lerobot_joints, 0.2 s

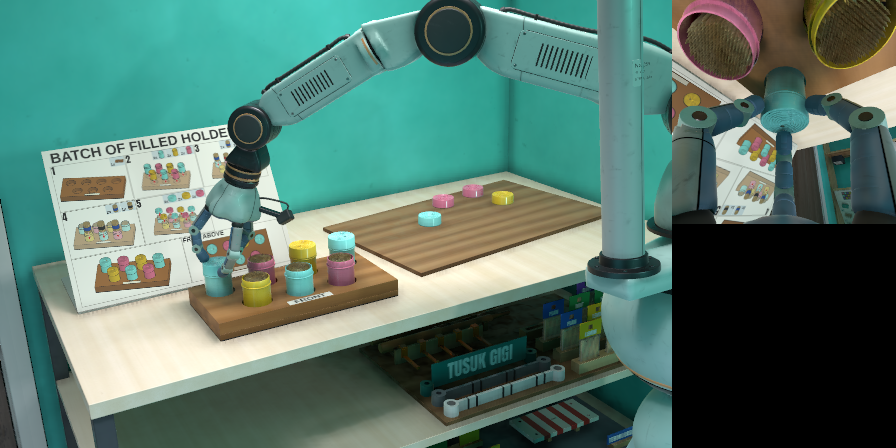R joints -49 62 54 -3 40 -66, 474 579 89, 19 28 -94, -46 87 17, 41, tips 0 -30 146, 27 16 146, -22 13 145. Torso joints 302. Base. Camera -816 958 602, 86 -40 -33, -44 -90 -5
{"j1.pos": -49.0, "j2.pos": 62.1, "j3.pos": 54.2, "j4.pos": -3.0, "j5.pos": 40.3, "j6.pos": -66.1, "grip.pos": 29, "thumb_x.pos": 0.0, "thumb_y.pos": -29.9, "thumb_z.pos": 146.2, "index_x.pos": 26.5, "index_y.pos": 16.2, "index_z.pos": 146.4, "middle_x.pos": -21.8, "middle_y.pos": 12.6, "middle_z.pos": 145.3, "t1.pos": 302.0, "forward.pos": 0.0, "left.pos": 0.0, "turn_left.pos": 0.0}

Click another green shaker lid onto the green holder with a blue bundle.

{"j1.pos": -48.7, "j2.pos": 60.1, "j3.pos": 55.3, "j4.pos": -2.7, "j5.pos": 41.1, "j6.pos": -66.5, "grip.pos": 42, "thumb_x.pos": 0.0, "thumb_y.pos": -39.9, "thumb_z.pos": 146.2, "index_x.pos": 35.5, "index_y.pos": 21.2, "index_z.pos": 146.4, "middle_x.pos": -33.8, "middle_y.pos": 19.6, "middle_z.pos": 146.3, "t1.pos": 302.1, "forward.pos": -0.2, "left.pos": 0.0, "turn_left.pos": 0.0}
